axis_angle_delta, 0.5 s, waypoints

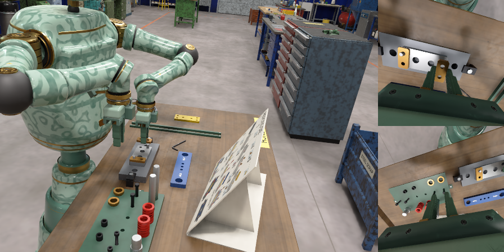R 333 -203 205, 1 0 -100, -19 98 0, 19. L 286 62 81, 0 0 -100, -25 97 0, 25. Base. Camera 786 -957 663, -28 87 -42, 94 34 9

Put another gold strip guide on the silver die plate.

right position: 0.0 0.0 0.0; rotation: 0.06 0.76 -0.65 0.9
left position: 0.1 0.0 -0.8; rotation: 0.19 -0.50 -0.84 0.6; gripper: 0.0
base: 0.0 0.0 0.0
